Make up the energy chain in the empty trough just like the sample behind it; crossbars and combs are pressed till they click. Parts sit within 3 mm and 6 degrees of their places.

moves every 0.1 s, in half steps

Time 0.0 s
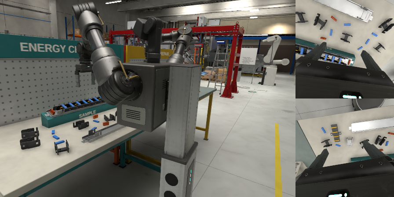C514 R504544615500600500452500412110e564466595 L407552534500600500452500412110e431463470

hold
R500496500 L500496500
R500484500e500486500 L500486500e500486500
R500470500e500470500 L500470500e500470500
R500454500e500454500 L500454500e500454500
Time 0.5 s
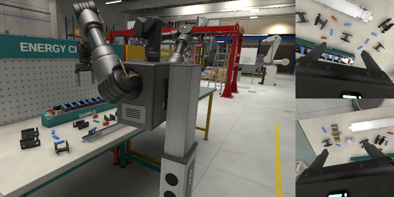C514 R504541615500600500452500412110e564463594 L407549534500600500452500412110e431460470

R501444498e499448497 L501444498e501448498
R501438498e499444494 L499440497e504446498
R499444497e499448497 L499444497e501448498
R498448499e498450499 L500448500e501450498
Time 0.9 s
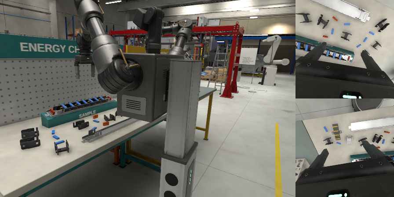C514 R504530615500600500452500412110e564453594 L407538534500600500452500412110e431450470

R500454500e500452500 L500452500e500452500
R500454500e500452500 L500454500e500452500
R501454498e502454501 L500454500e500452500
R501452498e500452500 L500452500e500452500
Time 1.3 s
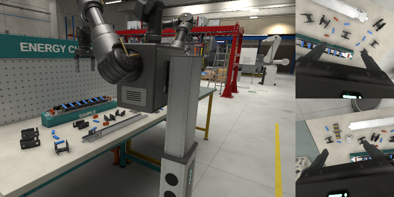C514 R504521615500600500452500412110e564444594 L407529534500600500452500412110e431441470

R500452500e500452500 L500450500e500452500
R500456500e499454502 L501456498e498454499
R498464499e500460507 L501466498e496458502
R500478500e500474507 L500480500e496470502
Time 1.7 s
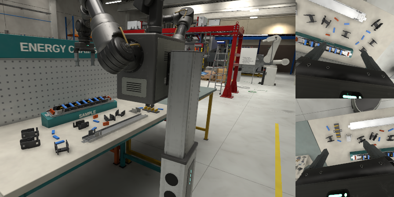C514 R504513615500600500452500412110e564435594 L407521534500600500452500412110e431432470

hold
hold
hold
hold
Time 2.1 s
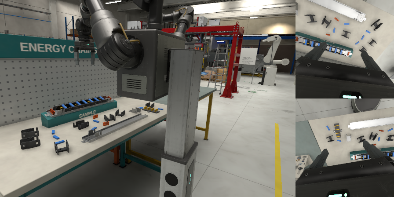C514 R504512615500600500452500412110e564434595 L407520534500600500452500412110e431431470

R499498497 L499498497
L498502496500496500466
L490516486500482500500
L480532476500466500500
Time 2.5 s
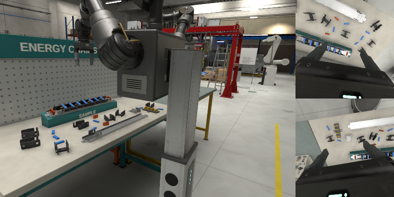C514 R504512615500600500452500412110e564434595 L406521532500600500459500409097e430431470

L470546462500446500500
L462554455500434500500
L460560451500426500500e423536468
L462560452500422500500e412548463
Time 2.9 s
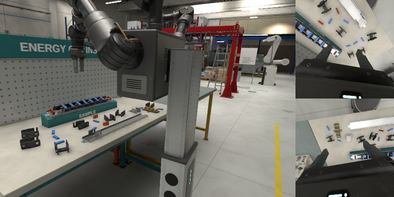C514 R504512615500600500452500412110e564434595 L400532524500600500501500400076e419435465

L465556454500422500500e415552463
L466554457500422500500
L467552458500422500500
L469550459500422500500
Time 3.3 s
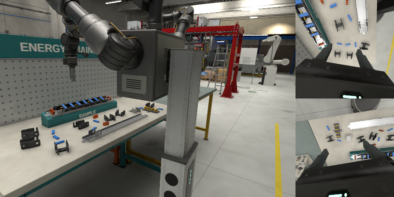C514 R504512615500600500452500412110e564434595 L393542516501600500551500414076e405444459

L469548459500422500500
L470548462500422500500
L468550461500422500500
L470548462500422500500
